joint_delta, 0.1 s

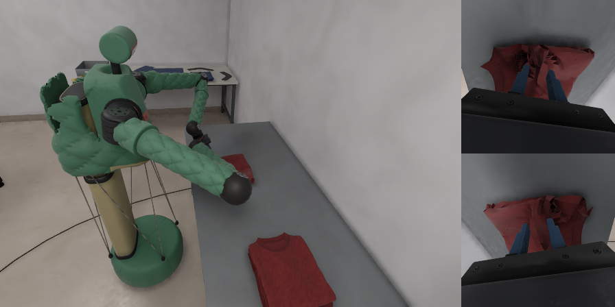R joints 80 42 -117 142 33 -84 20, 489 -110 911, 44 1 -90, -90 0 -44, 33. L joints 80 41 -117 141 33 -84 20, 490 103 910, 44 0 -90, 90 0 44, 34. Torso joints 778. Base. Camera 317 -1151 1814, 21 79 -58, 98 -21 5

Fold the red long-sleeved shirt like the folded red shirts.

R501501501498501502498500 L501500501498501502498500 B498500500
